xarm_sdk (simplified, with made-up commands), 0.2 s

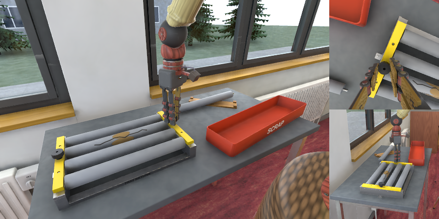R 542 -25 941, 0 0 -100, -18 98 0, 27. Camera 141 354 1254, 68 -57 -46, -66 -75 -3
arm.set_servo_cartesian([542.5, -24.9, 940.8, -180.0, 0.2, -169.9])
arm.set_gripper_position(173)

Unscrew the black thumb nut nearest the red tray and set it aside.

arm.set_servo_cartesian([542.6, -25.7, 949.5, -180.0, 0.2, -170.0])
arm.set_gripper_position(111)
